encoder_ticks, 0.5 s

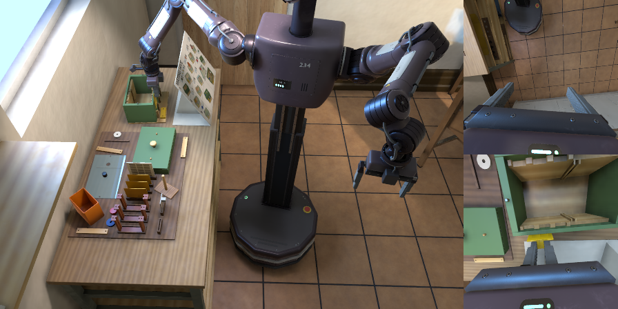R joints 59 131 -130 89 -26 21 -53, -79 -643 1011, 0 1 -100, -96 -27 0, 13. L joints 145 23 -146 73 -84 54 117, 543 284 1406, 0 0 -100, 0 100 0, 110. Torso joints 939. Base. Camera 1205 45 2266, -61 -15 -77, -24 97 -1
2715,3539,566,3063,1757,2288,1447,13,3699,2307,386,2877,1093,2664,3381,110,939,0,0,2048

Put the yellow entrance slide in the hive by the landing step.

2744,3517,531,3042,1771,2280,1452,11,3699,2307,386,2878,1094,2664,3382,110,939,0,0,2048
